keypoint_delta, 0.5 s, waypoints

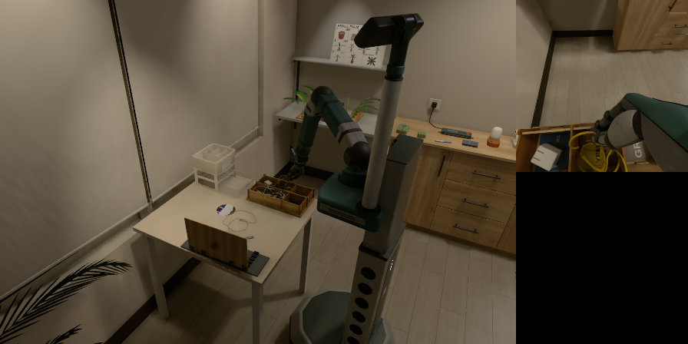R 174 1049 1721, -67 74 6, 70 60 40, 0, tips 14 41 125, 24 49 125, 7 50 126. Base. Camera 1151, 0 51 86, 100 0 0

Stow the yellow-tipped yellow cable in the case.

R466487457540529534543525502t503521491i497491496m498490494 B500500500
